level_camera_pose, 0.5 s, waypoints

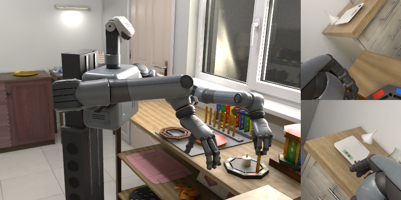R 173 439 909, 1 100 0, 66 0 -75, 96, tips 17 -13 122, 29 106 123, 6 107 125, -18 107 121. L 467 548 1192, 5 100 -4, -12 5 99, 0, tips 17 -37 123, 24 -50 123, 6 -57 124, -14 -43 57. Base. Camera 665, 1 27 96, 100 -2 0
R543610477501600500566500425096t500500500i500500500m500500500r500500500 L617637548505600496488505599000t500500500i500500500m500500500r500500500 B500500500

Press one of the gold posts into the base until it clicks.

R544610477500600500566500425096 L617636548505600496488504599000t503473488i499512494m500515493
